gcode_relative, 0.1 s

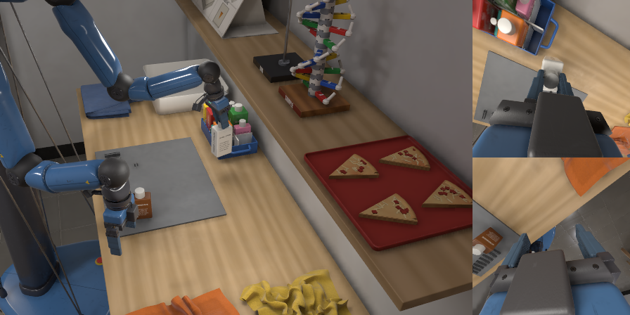R 439 -299 195, 0 0 -100, 0 -100 0, 94. L 586 300 220, 18 18 -97, 71 -70 0, 30. Base. Camera 869 -1129 1133, -12 80 -59, 98 18 4

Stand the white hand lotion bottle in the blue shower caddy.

T2 G91 G1 X11.1 Y19.8 Z2.5 A0.4 B0.0 C-2.3 S0.0
